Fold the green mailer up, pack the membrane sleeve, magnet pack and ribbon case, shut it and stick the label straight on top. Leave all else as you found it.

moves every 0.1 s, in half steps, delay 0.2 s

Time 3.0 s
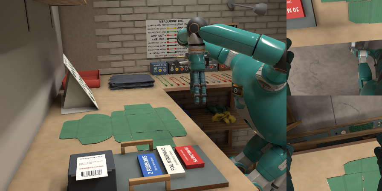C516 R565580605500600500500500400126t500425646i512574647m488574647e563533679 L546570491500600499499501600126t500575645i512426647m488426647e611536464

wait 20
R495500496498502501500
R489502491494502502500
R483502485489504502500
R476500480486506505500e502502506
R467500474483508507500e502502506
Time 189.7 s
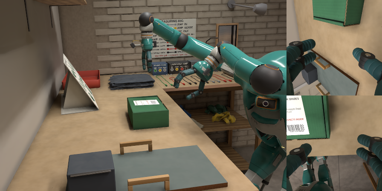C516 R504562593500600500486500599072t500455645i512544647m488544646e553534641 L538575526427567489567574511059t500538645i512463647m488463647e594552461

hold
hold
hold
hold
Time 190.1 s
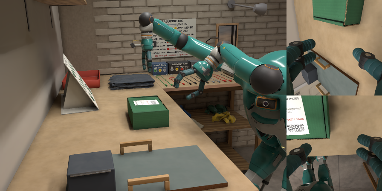C516 R504562593500600500486500599072t500455645i512544647m488544646e553534641 L538575526427567489567574511059t500538645i512463647m488463647e594552461

hold
hold
hold
hold
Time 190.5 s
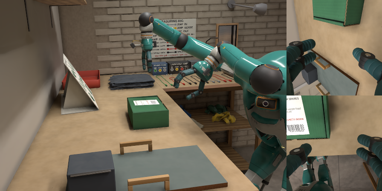C516 R504562593500600500486500599072t500455645i512544647m488544646e553534641 L538575526427567489567574510059t500538645i512463647m488463647e594552461

done
